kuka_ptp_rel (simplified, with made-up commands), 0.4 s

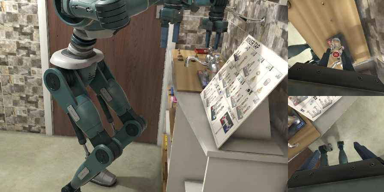R joints 91 37 -72 112 -82 107 -104, 397 -125 969, 0 0 -100, 0 -100 0, 110. L joints 87 48 -81 97 89 -97 120, 483 234 900, 0 0 -100, 94 -33 0, 36. Torso joints 303. Base. Camera 751 -1168 1204, -36 85 -38, 91 41 7

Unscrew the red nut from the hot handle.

R: PTP_REL {A1 0.09, A2 -0.01, A3 0.05, A4 -0.03, A5 0.10, A6 0.06, A7 0.01}
L: PTP_REL {A1 0.17, A2 0.14, A3 -0.13, A4 0.16, A5 0.12, A6 0.18, A7 -46.13}
